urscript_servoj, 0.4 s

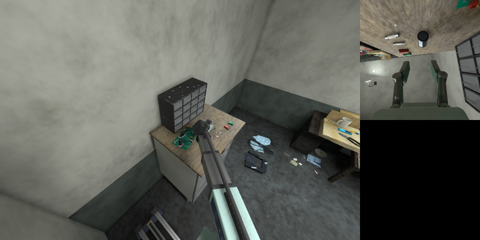R joints -48 84 141 103 -49 -50 -108, 701 532 95, 82 4 -57, 1 100 8, 50. Torso joints 704. Camera 16 226 809, 54 50 -68, 68 -73 0
servoj([-0.8438, 1.4578, 0.141, 0.103, -0.8595, -0.8800, -1.8785])
rq_move(122)
set_torso([0.704])

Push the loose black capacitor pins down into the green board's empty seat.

servoj([-0.8418, 1.4247, 0.150, 0.113, -0.8755, -0.8454, -1.8402])
